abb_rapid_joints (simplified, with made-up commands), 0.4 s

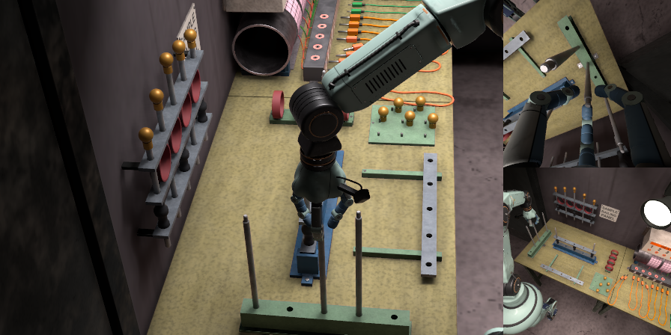R joints -23 21 92 -4 61 -4, 468 198 281, 0 -1 -100, 87 49 0, 28, tips 0 -22 146, 19 11 146, -19 11 146. Torso joints 289. Base. Camera 322 1302 1319, 18 -76 -63, -98 -17 -8
MoveAbsJ [-23.2,21.4,91.6,-3.6,60.7,-4.5], v10, fine, tool0;
g_MoveTo 27.6;
Set_thumb [0.0,-21.5,146.5];
Set_index [19.0,10.8,146.4];
Set_middle [-19.0,11.1,146.3];
Set_torso [289.0];
Set_base [0.0,0.0,0.0];

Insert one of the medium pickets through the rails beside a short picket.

MoveAbsJ [-23.0,24.8,95.0,-3.8,53.7,-4.2], v150, fine, tool0;
g_MoveTo 13.5;
Set_thumb [0.0,-13.2,146.5];
Set_index [12.8,7.7,146.5];
Set_middle [-12.8,7.0,146.4];
Set_base [-0.2,-0.1,0.0];
